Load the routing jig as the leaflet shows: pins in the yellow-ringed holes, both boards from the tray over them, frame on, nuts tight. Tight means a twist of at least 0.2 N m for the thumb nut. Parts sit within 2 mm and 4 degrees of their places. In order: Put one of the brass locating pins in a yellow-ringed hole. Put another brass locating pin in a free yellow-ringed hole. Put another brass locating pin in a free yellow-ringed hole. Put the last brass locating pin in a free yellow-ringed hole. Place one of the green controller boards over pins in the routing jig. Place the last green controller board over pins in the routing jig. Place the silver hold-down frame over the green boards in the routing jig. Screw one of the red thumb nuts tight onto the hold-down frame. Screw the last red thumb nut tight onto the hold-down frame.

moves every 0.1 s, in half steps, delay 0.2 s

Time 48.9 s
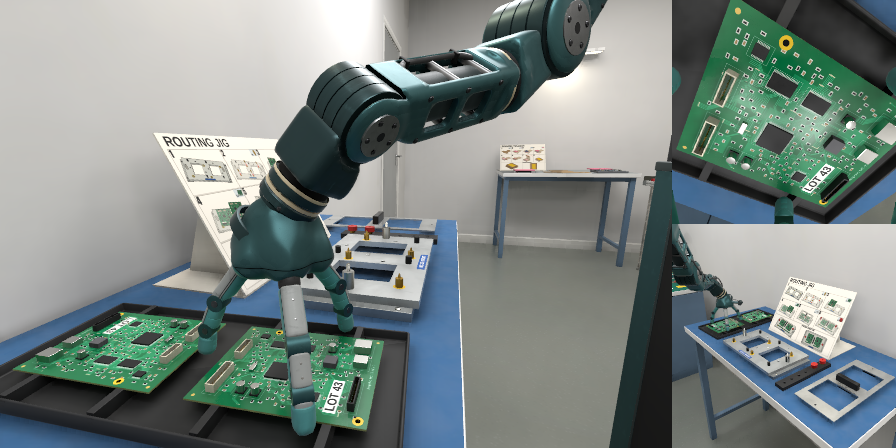C511 R486550332499600500597501476148t500410650i577544650m423544650e555468359

hold
hold
hold
hold
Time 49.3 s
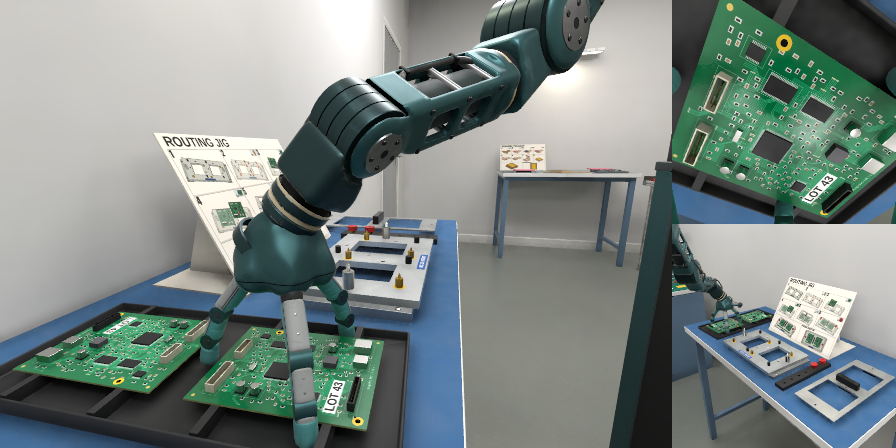C511 R486552331499600500597501476148t500410650i577544650m423544650e555468359

Rt500509503i496498503m505497503
Rt500515503i492495503m510494503
Ri490494502m511494502
Rt500505500i499500500m499501500
Rt500495500i495497503m507496504
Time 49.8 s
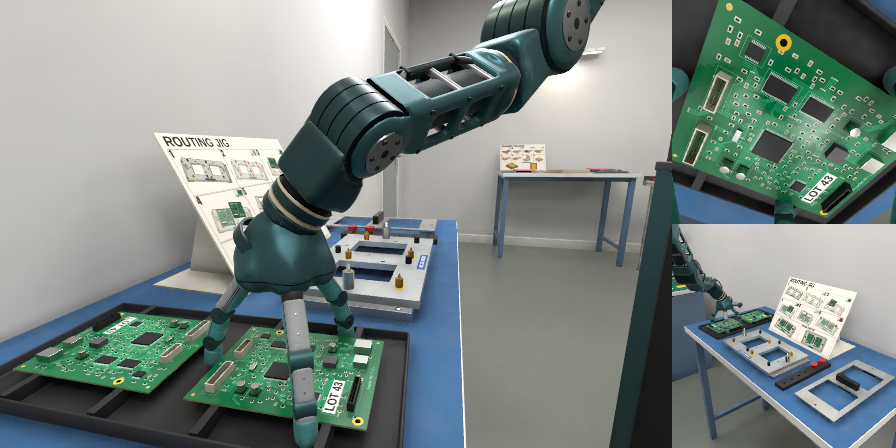C511 R486552331499600500597501476148t500420652i573542651m428542652e555468359

Rt500500502i488493506m515491506
Rt500506503i483490506m521488506
R500500500
Ri483490505
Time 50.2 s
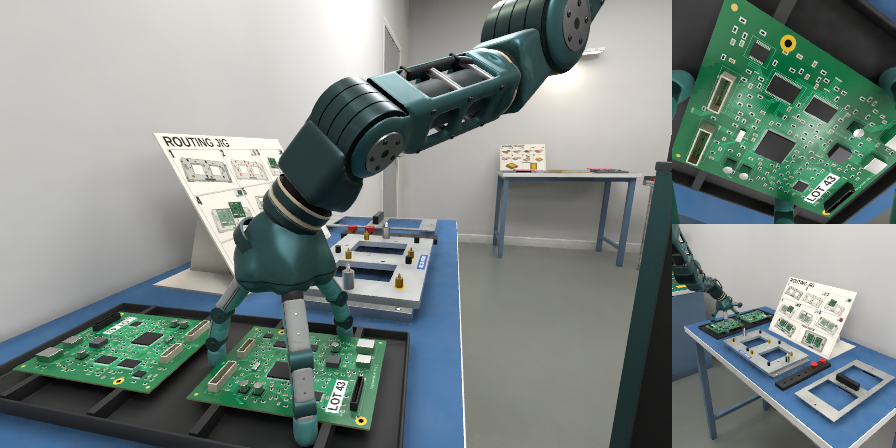C511 R486552331499600500597501476148t500420653i573542652m429541653e555468359

Ri482490505
hold
Ri483491505
hold
Ri483491505
Ri483491505m519490505
R500494500t500504501i483491505m519490505
R500484500i483491505m519490505
R501466503i483491505m519490505
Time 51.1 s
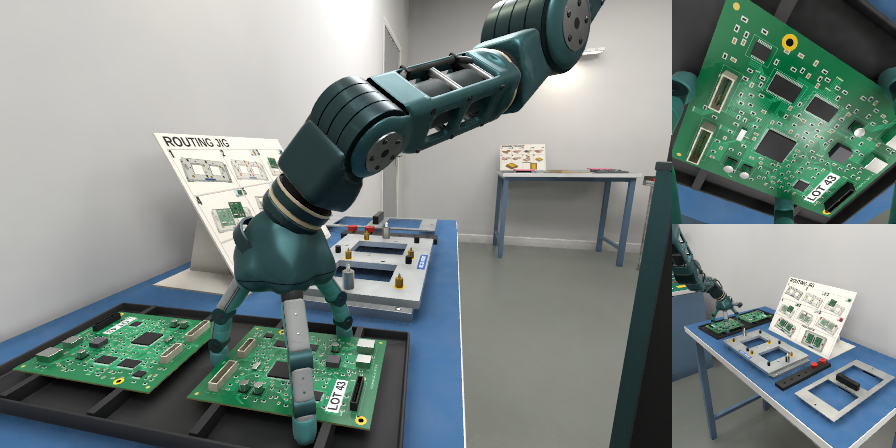C511 R486552331499600500597501476146t500422654i573542652m429541653e555468359

R502444504i482491505m519491505
R507432523i482491505m519491505
R516430550500502500500i482491505m519491505
R526448580500504500500i482491505m519491505
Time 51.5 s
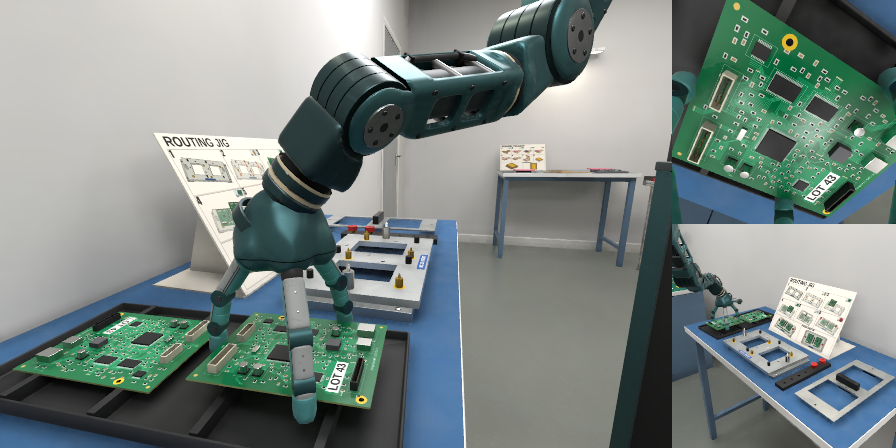C511 R486543332499600500597501476146t500422654i573542652m429541653e560473362

R531470599500504500500i482491505m519491505
R533490610501504498500i482491505m519491505
R534498613501504498500i482492505m520491505
R535500611501504498500i482492505m520491505
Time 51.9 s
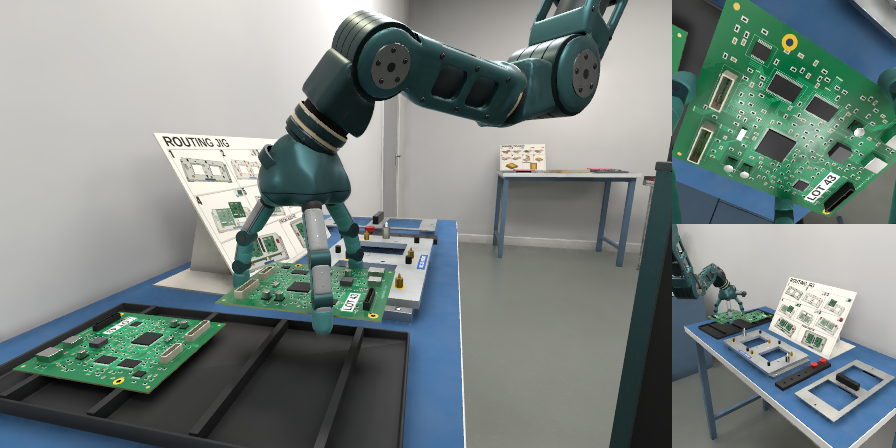C511 R492534349498600500597502474146t500422654i573542652m429541653e571481374

R536500609501504498500i482492505m520491505
R536500609500504500500i482492505m520491505
R533500610500504500500i482492505m520492505
R532504604i482492505m520492505
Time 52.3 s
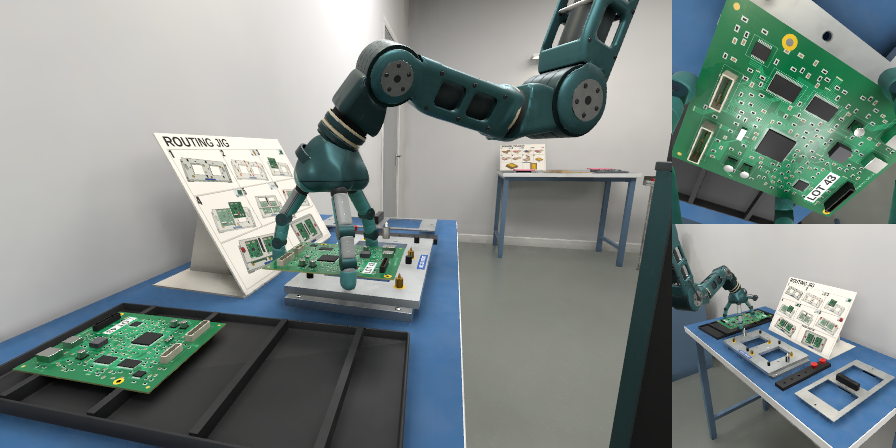C511 R499534372499600500596501471146t500422654i573542652m429541653e581485383

R530508596503502499500i481492505m520492505
R525516577503502499500i481492505m520492505
R517528553i481492505m520492505
R510536530500502500500i481492505m520492505
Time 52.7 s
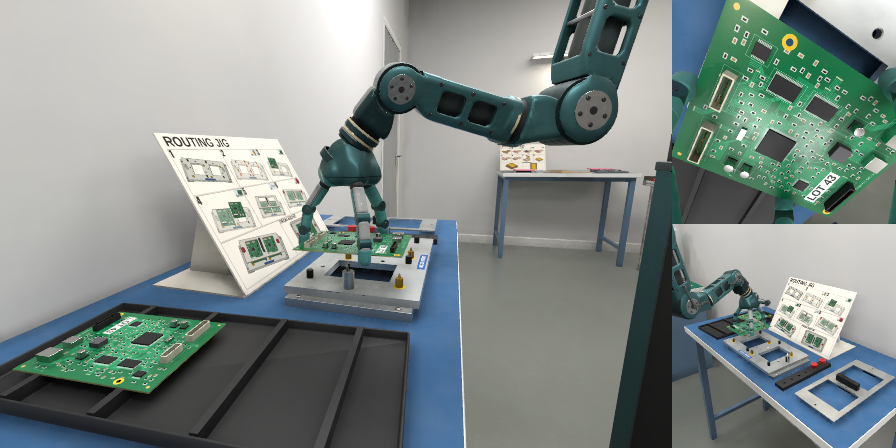C511 R506535393499600500595501470146t500422654i573542652m429541653e589487388

R503534511i481492505m520492505
R502524501i481492505m520492505
R501512498i481492505m521492505
Ri481493505m521492505
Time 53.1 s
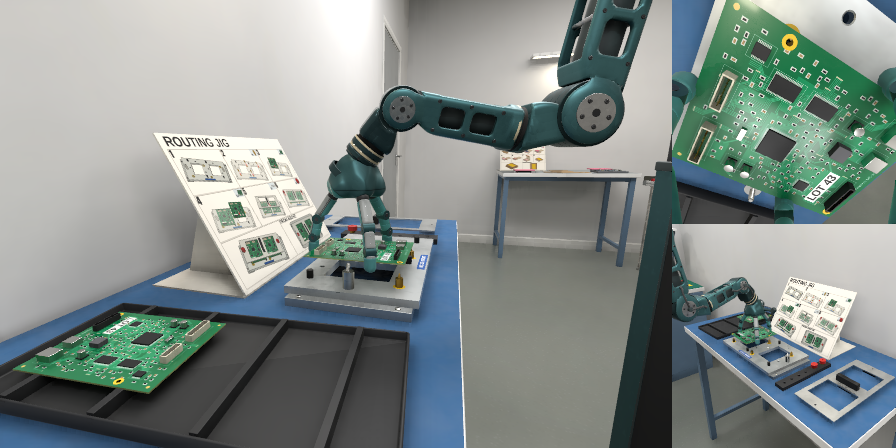C511 R507542398499600500595501469146t500422654i573542652m429541653e590487389

Ri481493505m521492505
Ri481493505m521493505
R499500502i481493505m521493505
R499504502i481493505m521493505
R497506501i481493505m521493505
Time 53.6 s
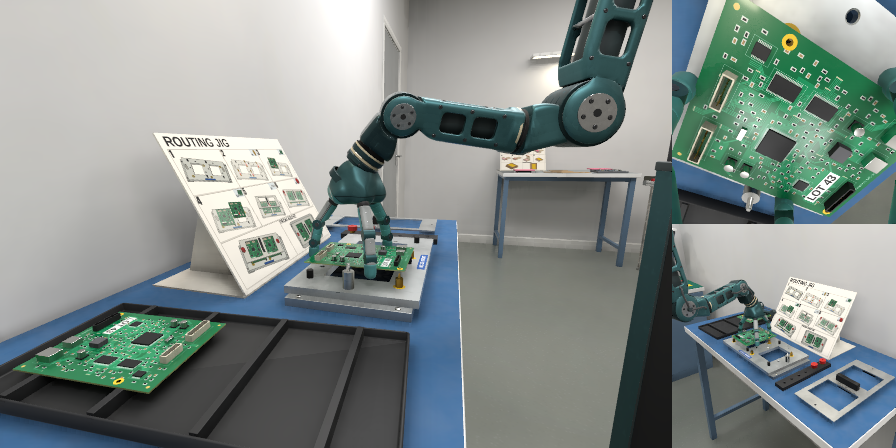C511 R507543398499600500595501469146t500422654i573542652m429541653e591487389

R498508499i480493506m521493505
R500508500t500503501i480493506m521493505
R500508500i480493506m521493505
R500508500i480493505m521493505
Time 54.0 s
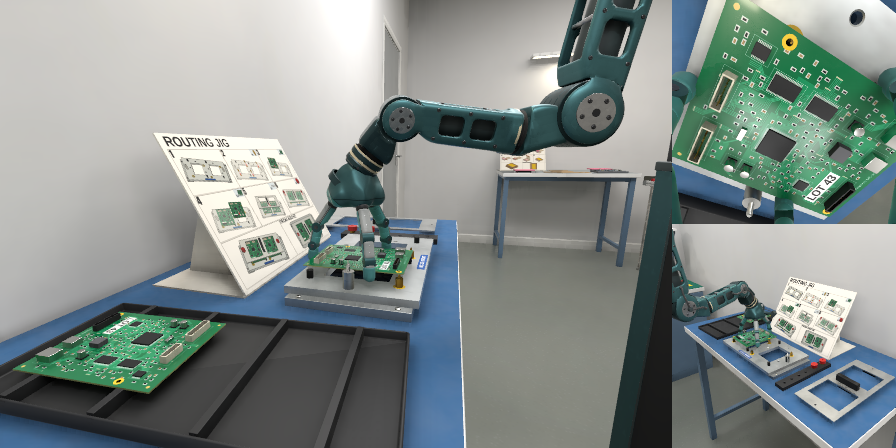C511 R507545398499600500595501469146t500422654i573542652m429541653e590487389

R500506500i480493505m521493505
R500504500i480493505m521493505
Ri480493505m521493505
Ri480493505m521493505
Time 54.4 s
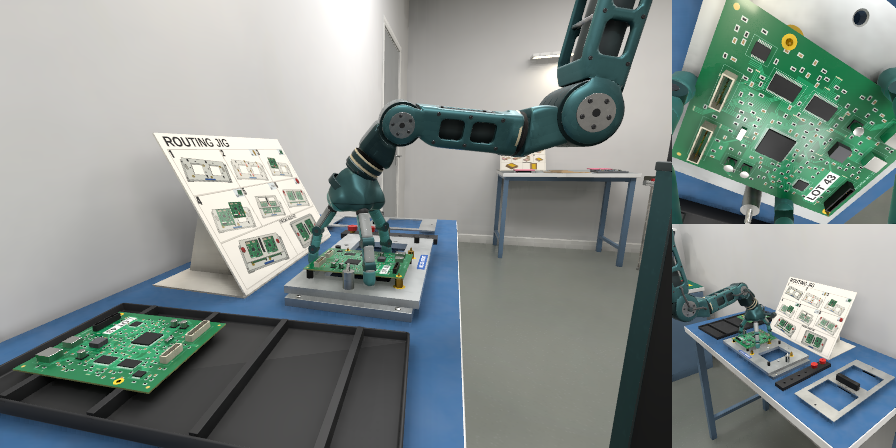C511 R507546398499600500595501469146t500422654i573542652m429541653e590487389

Ri480493505m522493505
Ri480493505m522493505
R500500500t500502500i490497503m511497503
Rt500499500i500500501m500500501
Ri501500500m499501500
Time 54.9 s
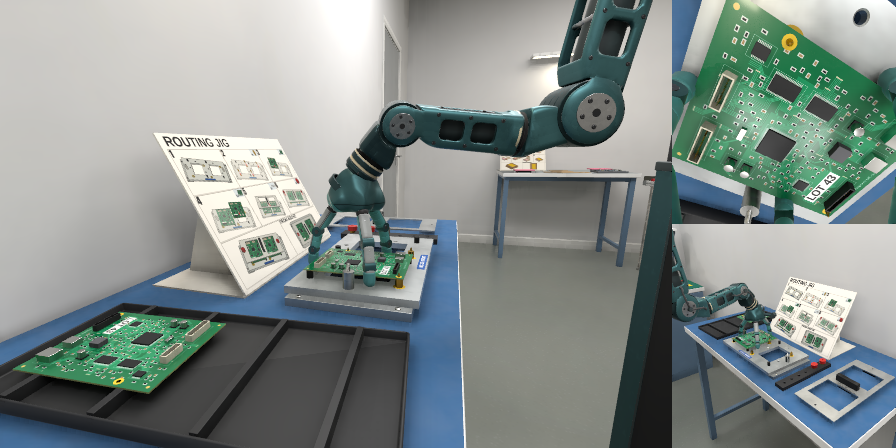C511 R507546398499600500595501469146t500422654i573542652m429541653e590487389

Rt500498501i501500500m499501500
Rt500498500i501500499m499500499
Rt500497499i502501499m498501499
Ri502501499m498501499
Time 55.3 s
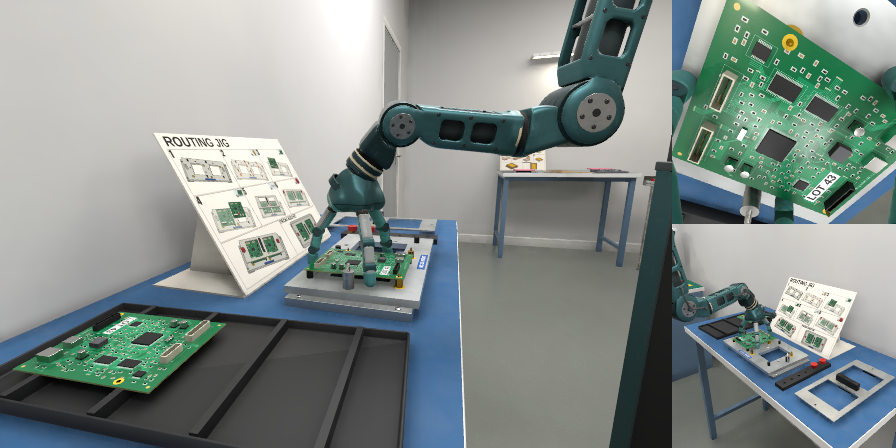C511 R507546398499600500595501469148t500419654i575544651m427542652e590487389

Ri501501499
Rt500497498i499500500
Rt500496498
hold
Rt500498499
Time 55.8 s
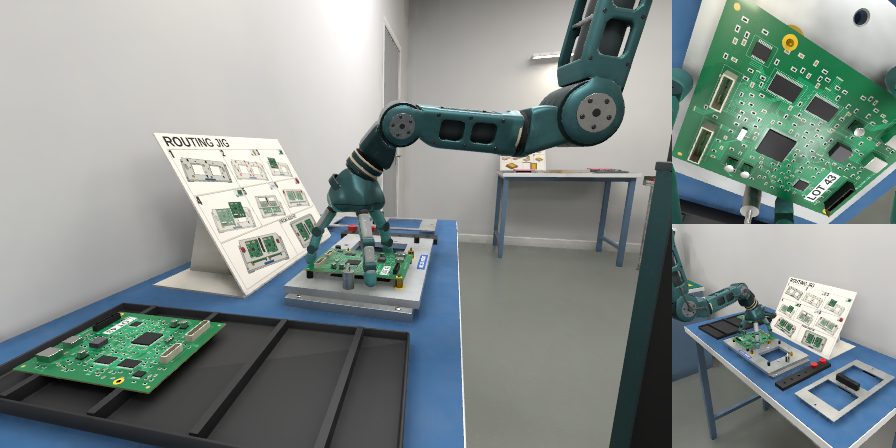C511 R507546398499600500595501469148t500416652i576544650m425543652e590487389

hold
Rm499500499
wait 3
R501500503
R501492503
R502480501
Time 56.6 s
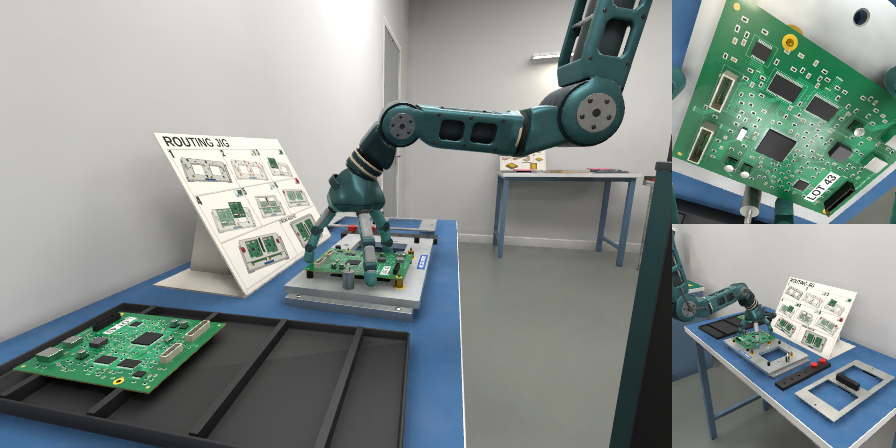C511 R507546398499600500595501469148t500413651i576544651m424544651e590487389

R500464500
R500450500
R500446500
R500452500499500497500
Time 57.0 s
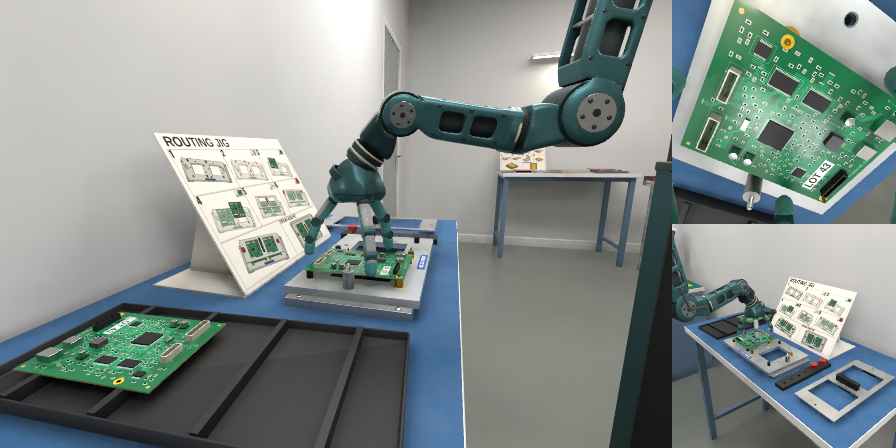C511 R507539399499600500595501469148t500413651i576544651m424544651e590487389

R500466500
hold
hold
R500500500
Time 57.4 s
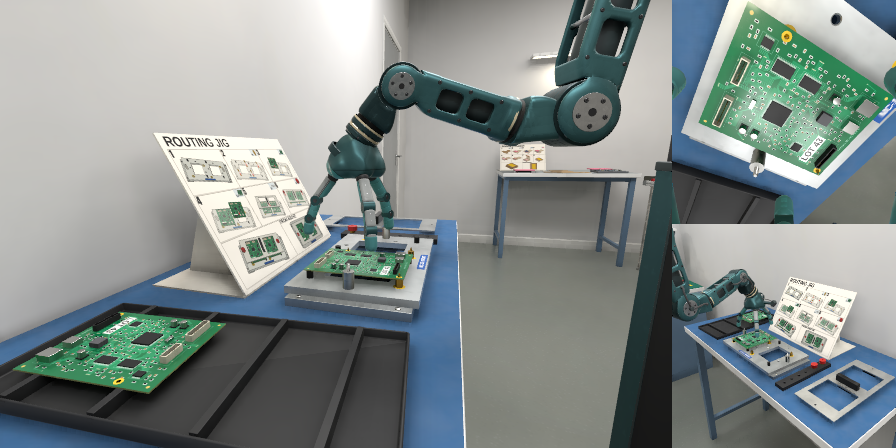C511 R507532399500600500595500469148t500413651i576544651m424544651e589487389

hold
B500500503
B500500510
B500500522
B500500535
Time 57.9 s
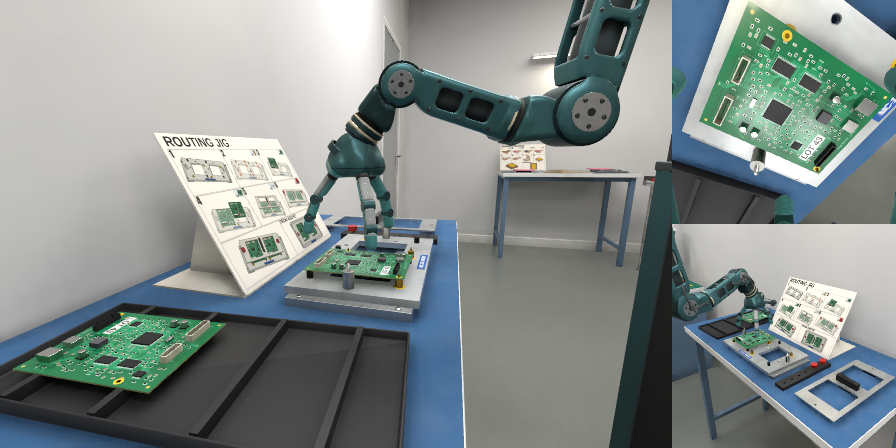C511 R507532398500600500595500470148t500413651i576544651m424544651e589487388

R499500497 B500500547
B500500556
B500500564
R501500498500498500500 B500500571
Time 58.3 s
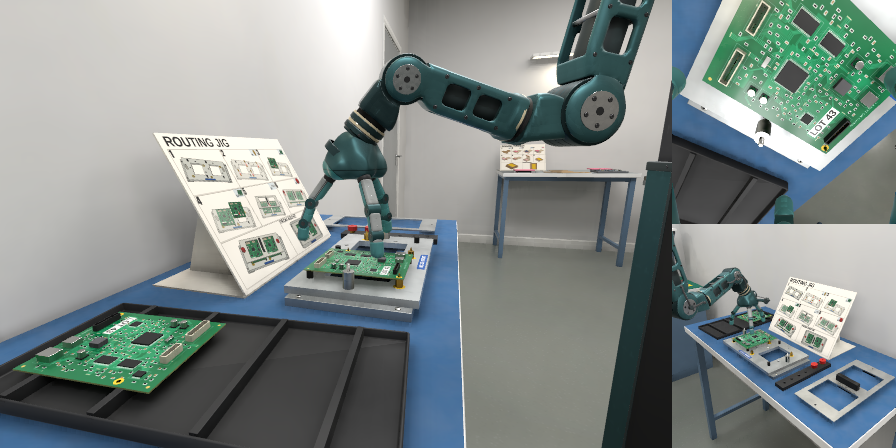C511 R506532383500600500598500482148t500413651i576544651m424544651e588487384

B500500577
B500500581
B500500582
B499500582
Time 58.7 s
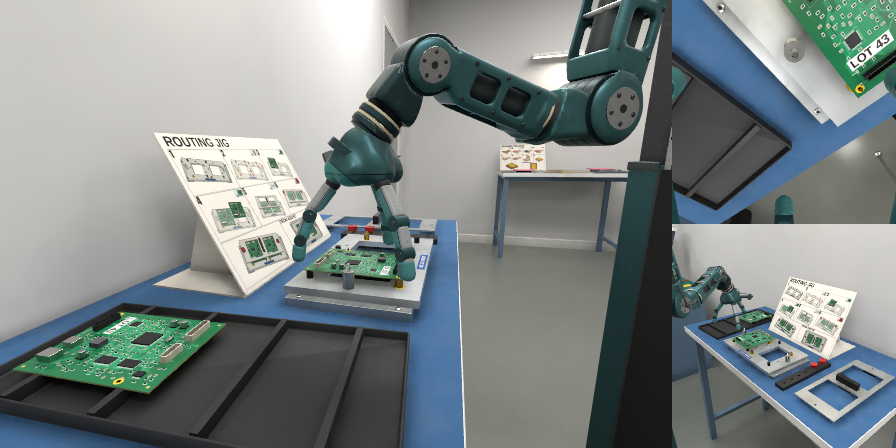C511 R509532358500600500600500504148t500413651i576544651m424544651e589487377

B499500580
B500500577
B500500571
B500500563
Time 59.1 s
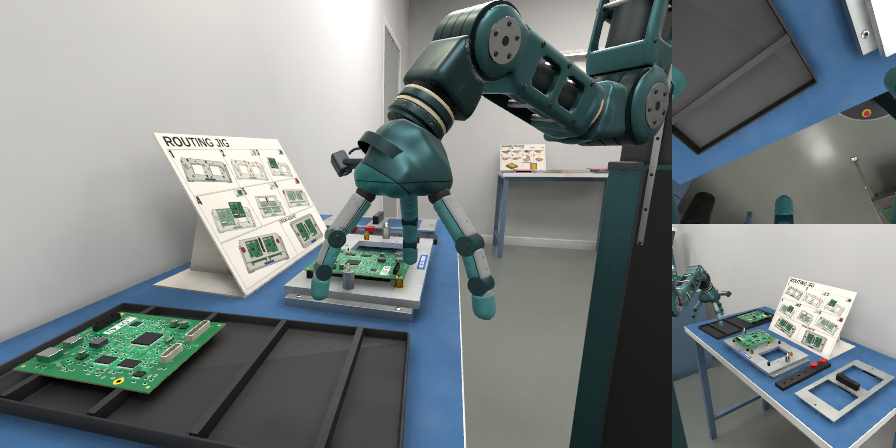C511 R519532333500600500596500527148t500413651i576544651m424544651e592487370

B500500554
B500500544
R499500502 B499500532
B499500520
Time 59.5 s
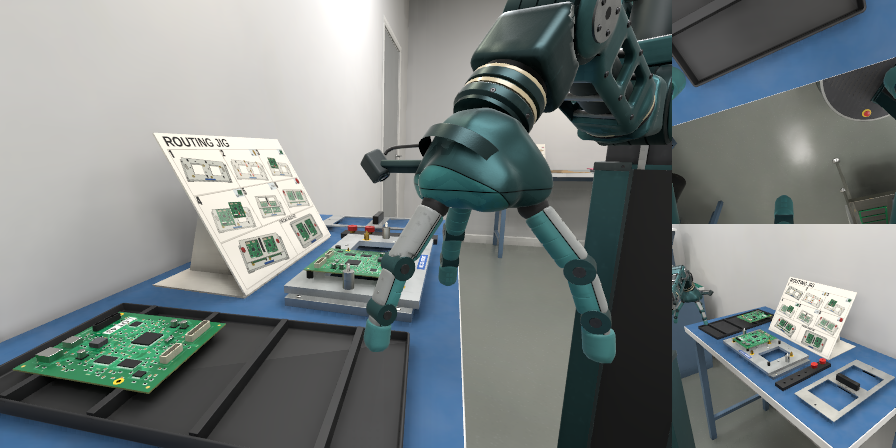C511 R528532317500600500591500542148t500413651i576544651m424544651e595487365

B501500509
R499500502500502500500 B508500506
B520500511
B534501519
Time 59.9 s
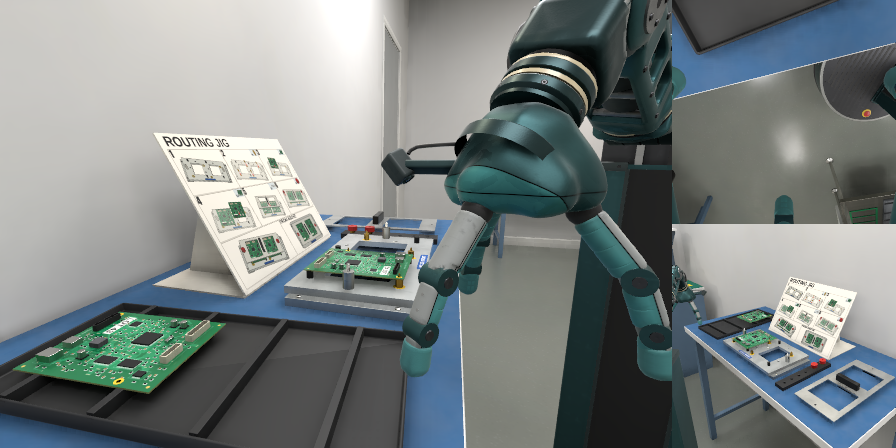C511 R531532313500600500589500546148t500413651i576544651m424544651e595487364

B547501525
B557502530
B562502533
B563502535
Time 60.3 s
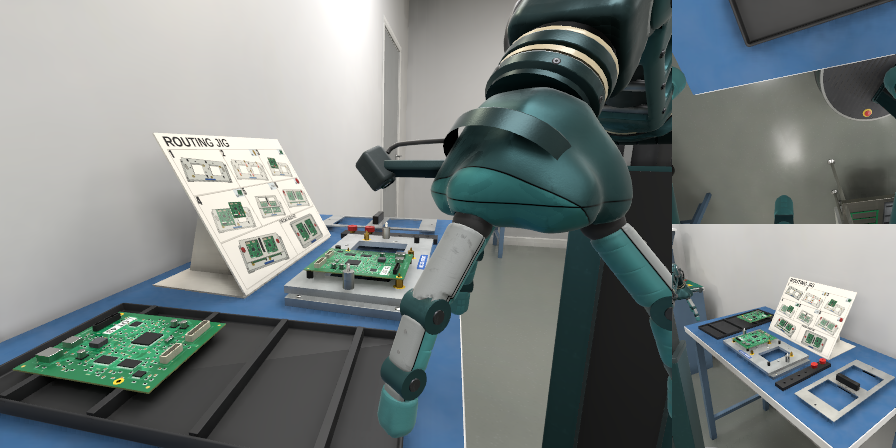C511 R522532296500600500586500551148t500413651i576544651m424544651e582487351

B560502533
B554502531
B545501525
B532501517
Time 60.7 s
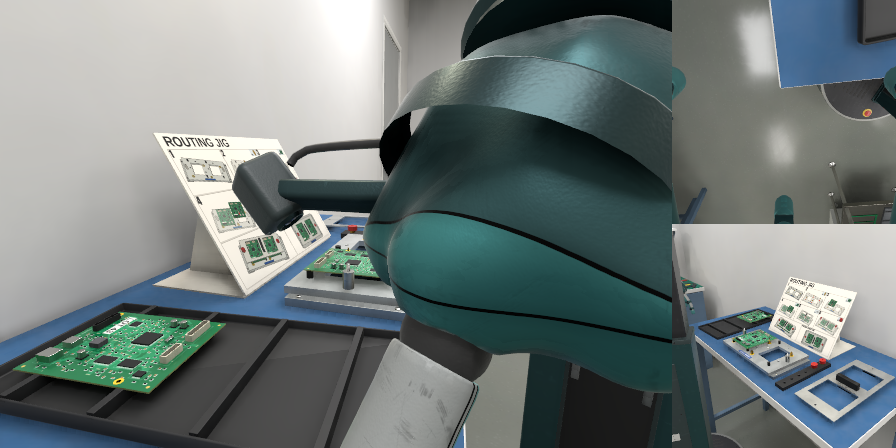C511 R511532270500600500580500560148t500413651i576544651m424544651e566487331

B517500510
hold
hold
hold
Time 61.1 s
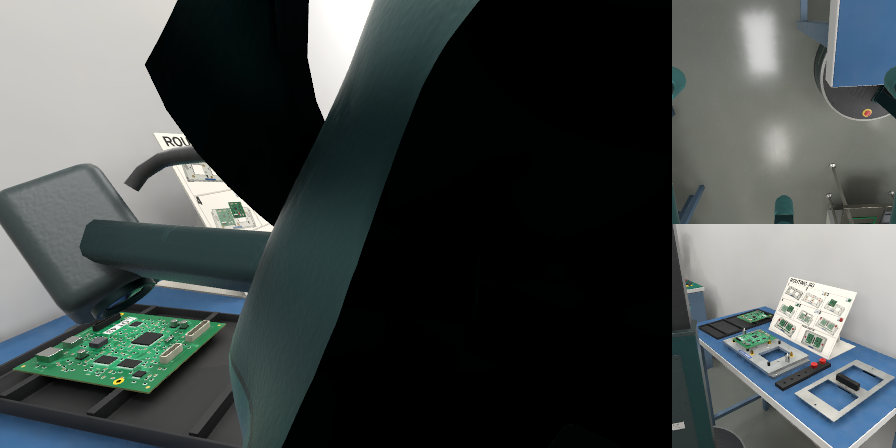C511 R507533261500600501578499562148t500413651i576544651m424544651e561487324

hold
hold
hold
hold
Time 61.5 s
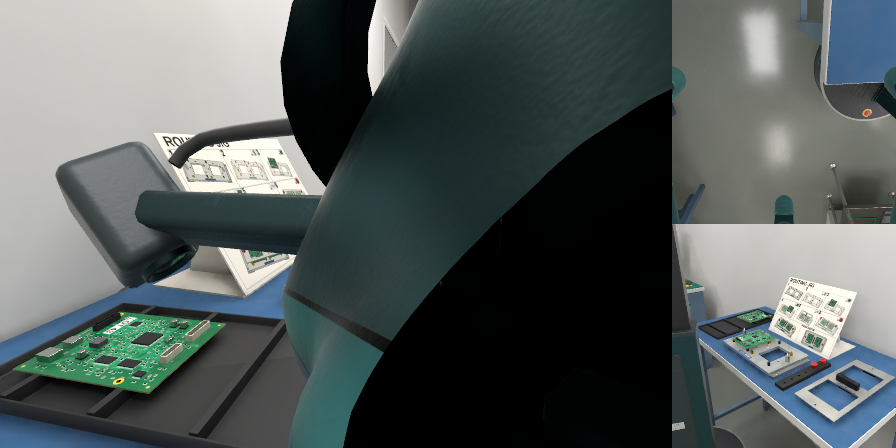C511 R508532262500600500578500562148t500413651i576544651m424544651e561487324

hold
R500498504
R489500514500502500500
R473502528500506500500
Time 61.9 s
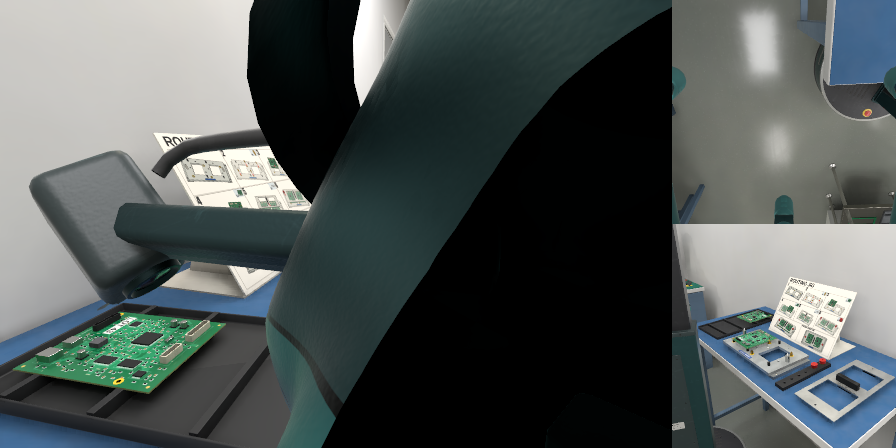C511 R508532261500600500578500562148t500413651i576544651m424544651e561487324

R456504548500512500500
R443504566500518500500
R431502582500526500500
R425502590500532500500
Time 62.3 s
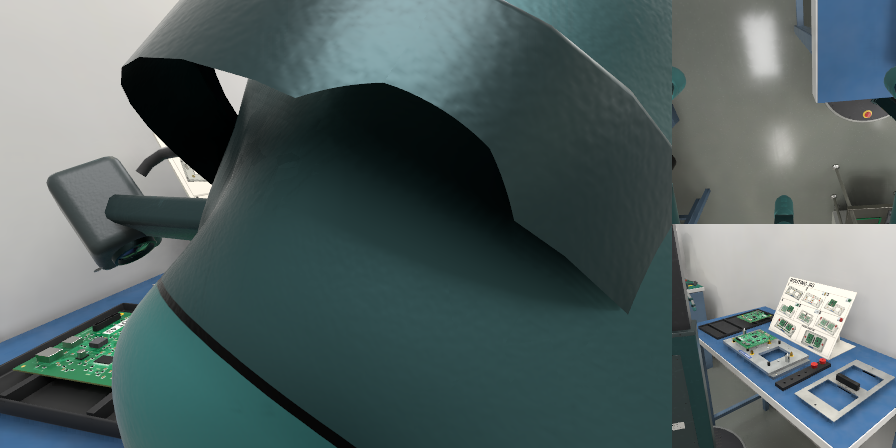C511 R500533271500600500583500556148t500413651i576544651m424544651e561487327

R421504594499536502500
R419506593501536503500
R419506593502534501500
R419504593502534501500
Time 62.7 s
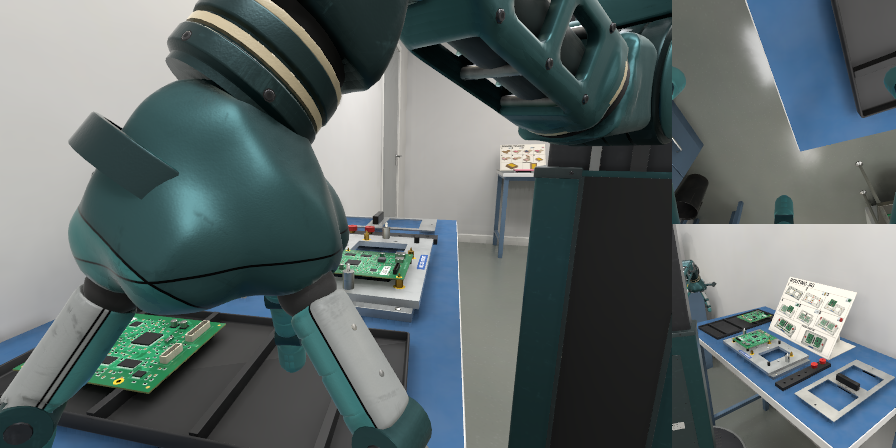C511 R486534287500600499593500537148t500413651i576544651m424544651e559487328

R419504593502532501500
R419504593502532501500
R421502594502530501500
R422502593502530501500
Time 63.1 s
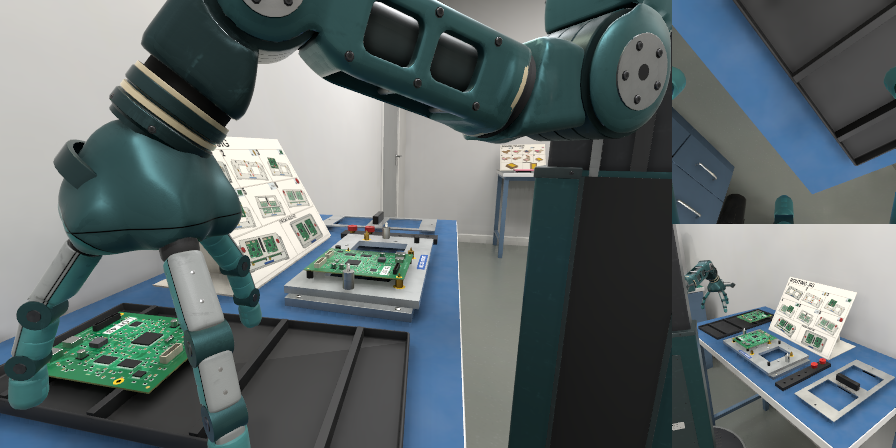C511 R467535309500600499599500512148t500413651i576544651m424544651e548485329

R420502592502530501500
R420504592502530501500
R423508586502526501500
R430514579502522501500
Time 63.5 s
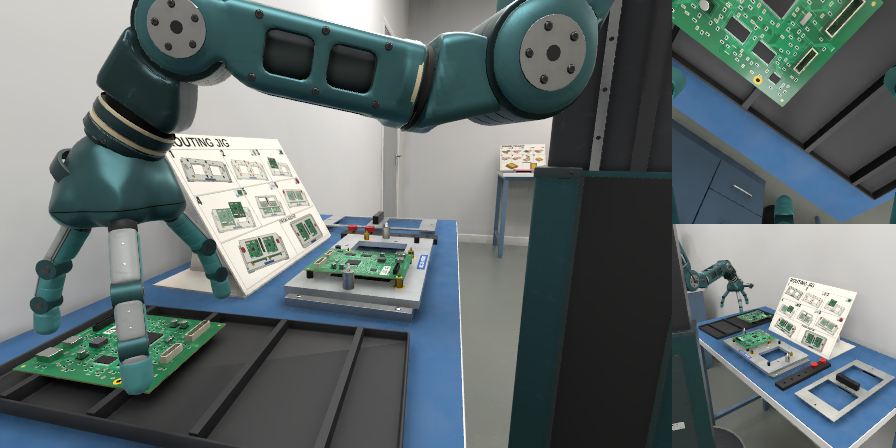C511 R451536328501600499599499490148t500413651i576544651m424544651e534480332

R445524562502518501500
R461532544501512503500
R479534522
R492530509
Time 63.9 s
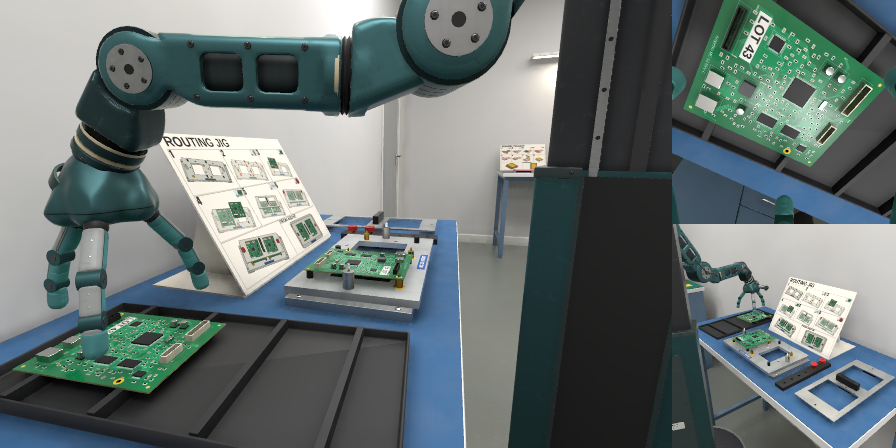C511 R439540342501600499597499477148t500413651i576544651m424544651e521473337

R499520502502500501500
R500506500
hold
hold
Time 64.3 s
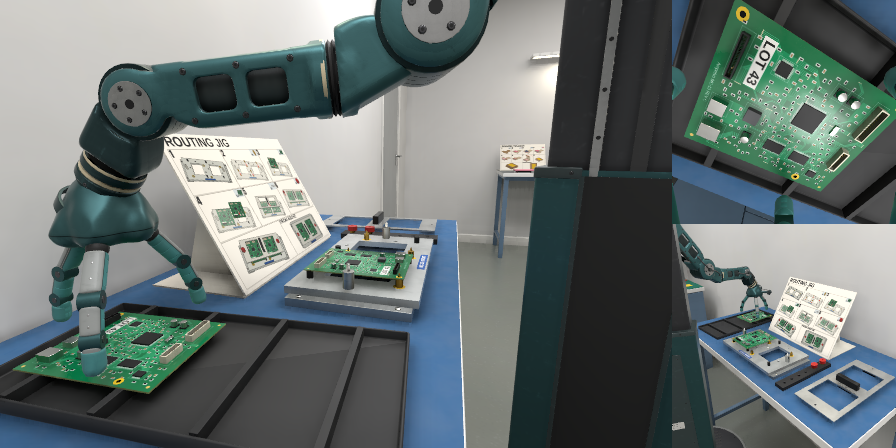C511 R438545343500600500597500476148t500413651i576544651m424544651e519472337

R500516500
R499532497501500503500
R499536497
R501530498
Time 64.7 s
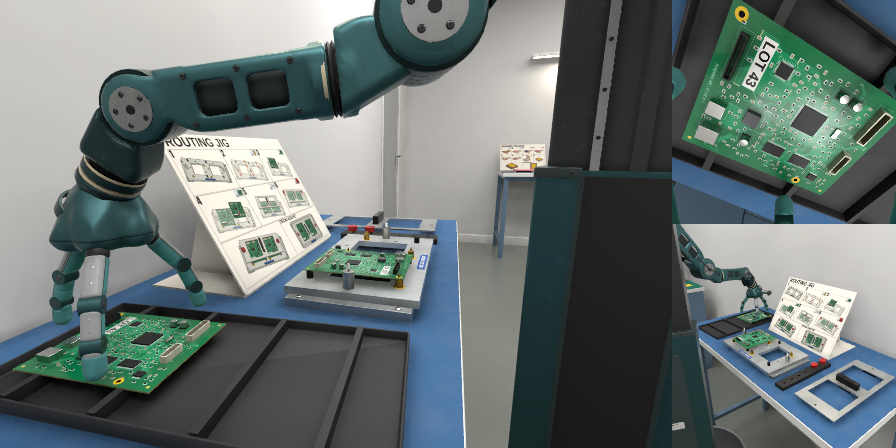C511 R438548343499600500597501476148t500413651i576544651m424544651e518471337

R500518500
R502508501
hold
hold
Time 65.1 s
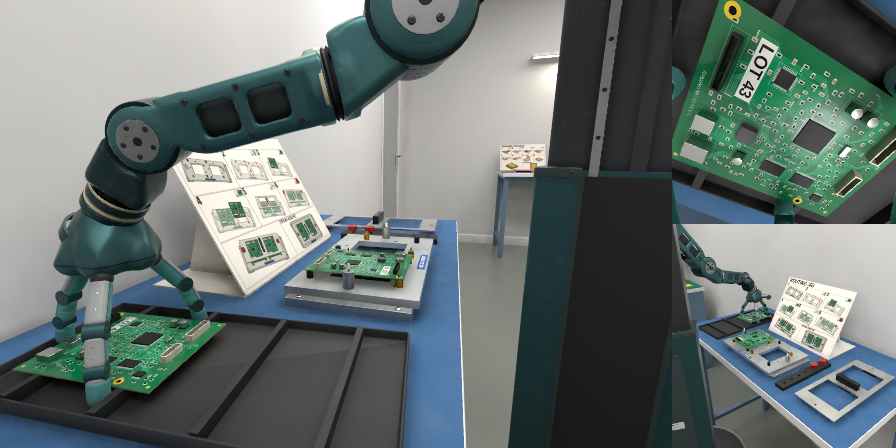C511 R438552343499600500597501476148t500413651i576544651m424544651e517470337

hold
Rt500504501i497498501m502499501
Rt500510502i493496502m506496502
Rt500512501i490494502m510494502
Ri496498501m498501499
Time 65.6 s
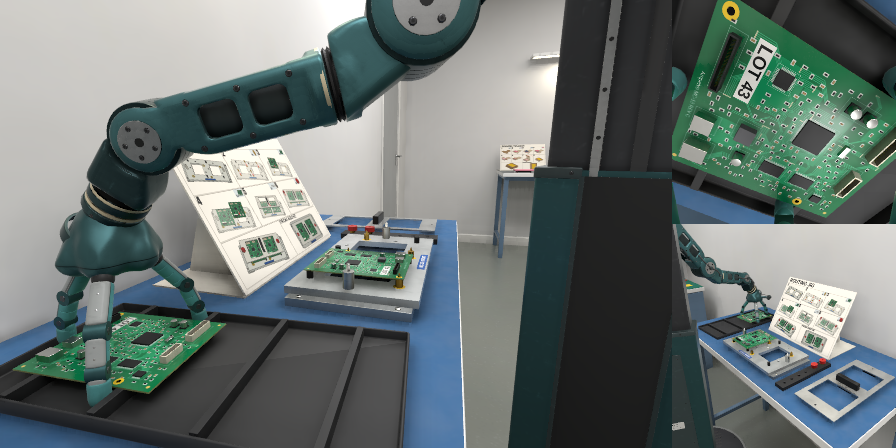C511 R438552343499600500597501476148t500417652i573542651m426543651e517470337

Rt500503502i490494504m505497503
Rt500506503i483490505m513492506
Rt500509503i479488505m522488507
Ri480490504
